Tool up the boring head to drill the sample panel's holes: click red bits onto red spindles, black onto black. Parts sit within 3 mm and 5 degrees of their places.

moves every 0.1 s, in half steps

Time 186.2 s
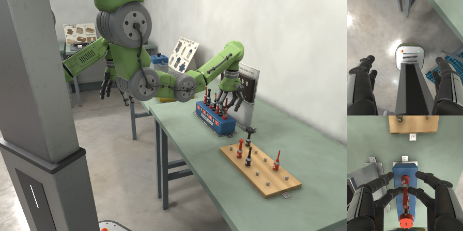C527 R562619500500600500406500465045t518469647i518530647m482513643r482487642e505576452 L437609506500600500586500448126t518574647i518426647m482426647r482574647e375572467

hold
R499512498
R499520498
R496524497
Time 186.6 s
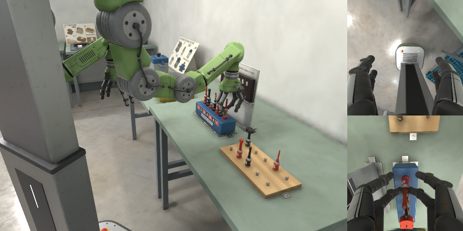C527 R563620500500600501406501465045t518469647i518530647m482513642r482487642e505576452 L437609506500600500586500448126t518574647i518426647m482426647r482574647e375572467

R496528497
R498532496
R498532496
R498530496
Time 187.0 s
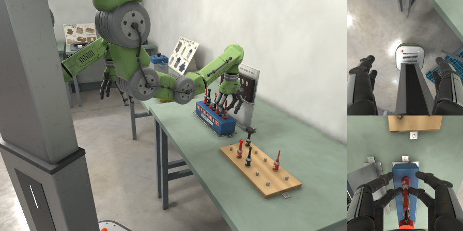C527 R562622500501600502406501465045t518469647i518530647m482514641r482488641e505578452 L436609505500600500586500448126t518574647i518426647m482426647r482574647e375572467

hold
R498516496
R498504496
R499496498
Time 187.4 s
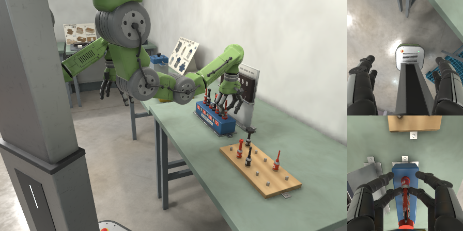C527 R562622500500600501406501465045t518469647i518530647m482513641r482487641e505577452 L436610506500600500586500448126t518574647i518426647m482426647r482574647e375573467

R498488496
R496488497
hold
hold
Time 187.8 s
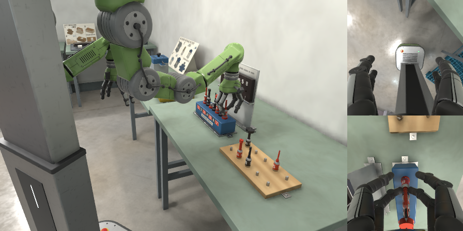C527 R562621500500600500406500465045t518469647i518530647m482513643r482488642e505577452 L437609506500600500586500448126t518574647i518426647m482426647r482574647e375572467

Rr500514493
Rm500506499r500494499
Rm500507498r500493498
hold
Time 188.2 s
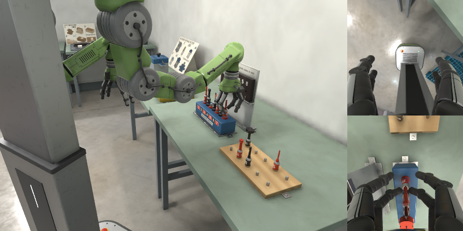C527 R562620500500600500406500465045t518469647i518530647m482516641r482484641e505576452 L437609506500600500586500448126t518574647i518426647m482426647r482574647e375572467

Rm500511501r500489501
Rm500514504r500486504
Rm500509503r500491503
Rm500505503r500495503
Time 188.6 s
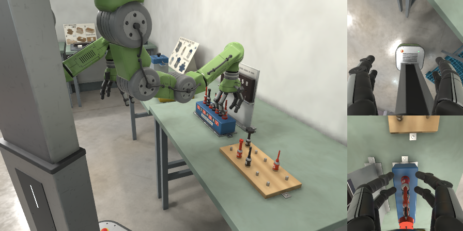C527 R562620500500600500406500465045t518469647i518530647m482528644r482472644e505576452 L437609506500600500586500448126t518574647i518426647m482426647r482574647e375572467

Rm500503503r500497503
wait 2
R505494482
R512486465
R518478449
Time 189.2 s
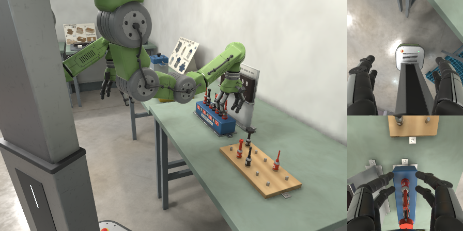C527 R564619497500600500406500465045t518469647i518530647m482531647r482469647e505576450 L437609506500600500586500448126t518574647i518426647m482426647r482574647e375572467

R518470436
R509458422
R496450419
R482448431
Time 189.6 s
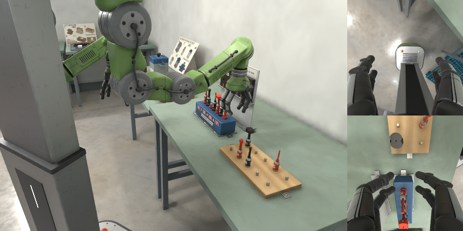C527 R566611482501600501406501465045t518469647i518530647m482531647r482469647e503573443 L437609506500600500586500448126t518574647i518426647m482426647r482574647e375572467

R472452447
R474464464
R481474476
R489486487
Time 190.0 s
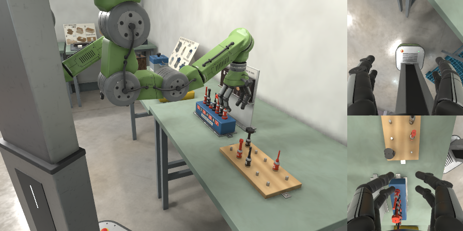C527 R561603473501600501406501465045t518469647i518530647m482531647r482469647e498568438 L437609506500600500586500448126t518574647i518426647m482426647r482574647e375572467

hold
hold
hold
hold
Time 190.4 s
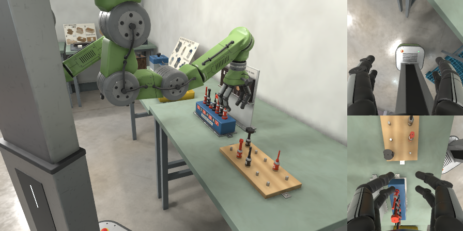C527 R561603473500600500406500465045t518469647i518530647m482531647r482469647e497567438 L437609506500600500586500448126t518574647i518426647m482426647r482574647e375572467

hold
hold
hold
hold
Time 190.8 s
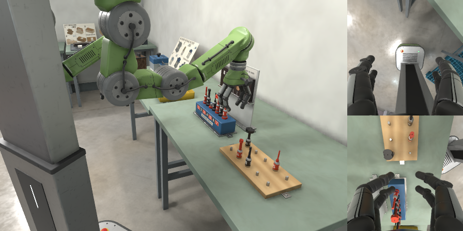C527 R561603473500600500406500465045t518469647i518530647m482531647r482469647e497567438 L437609506500600500586500448126t518574647i518426647m482426647r482574647e375572467

hold
hold
hold
hold
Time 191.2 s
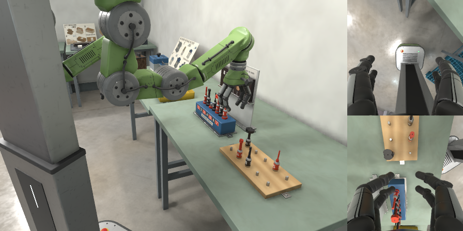C527 R561603473500600500406500465045t518469647i518530647m482531647r482469647e497567438 L437609506500600500586500448126t518574647i518426647m482426647r482574647e375572467

done
